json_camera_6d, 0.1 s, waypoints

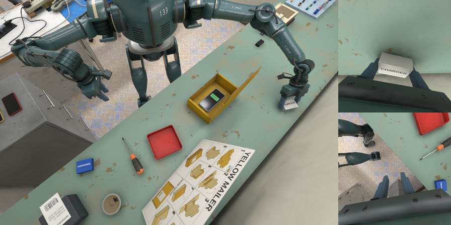R -271 -77 663, 16 37 92, 21 89 -39, 32. L 634 -41 833, 12 78 62, 97 -22 8, 74. Base. Camera 1576, -2 -40 -92
{"right": {"position": [-0.271, -0.077, 0.663], "rotation": [0.966, -0.252, -0.063, 0.208, 0.895, -0.395], "gripper": 0.032}, "left": {"position": [0.634, -0.041, 0.833], "rotation": [-0.202, -0.591, 0.781, 0.971, -0.222, 0.084], "gripper": 0.074}, "base": [0.000, 0.000, 0.000]}

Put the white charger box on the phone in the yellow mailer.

{"right": {"position": [-0.271, -0.077, 0.663], "rotation": [0.966, -0.250, -0.068, 0.204, 0.895, -0.397], "gripper": 0.032}, "left": {"position": [0.629, -0.068, 0.778], "rotation": [-0.201, -0.589, 0.783, 0.972, -0.220, 0.084], "gripper": 0.071}, "base": [0.000, 0.000, 0.000]}
